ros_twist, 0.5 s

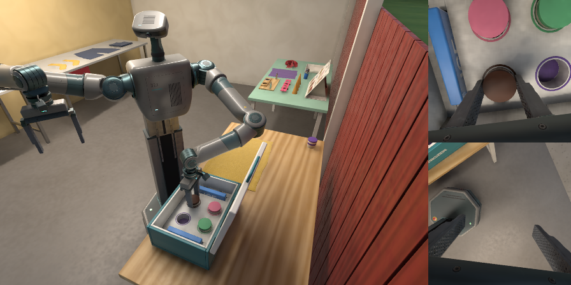R 329 -482 456, 0 0 -100, 0 -100 0, 128. L 491 -37 75, 1 0 -100, 63 -77 0, 58. Base. Camera 1242 -291 974, -73 36 -58, 45 89 -1

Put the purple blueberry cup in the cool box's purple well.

right_twist: {linear: {x: 0.000, y: 0.000, z: 0.000}, angular: {x: 0.00, y: 0.00, z: 0.00}}
right_gripper: {position: 0.128}
left_twist: {linear: {x: 0.000, y: -0.002, z: 0.029}, angular: {x: 0.00, y: 0.00, z: 0.00}}
left_gripper: {position: 0.073}
cmd_vel: {linear: {x: 0.000, y: 0.000}, angular: {z: 0.000}}
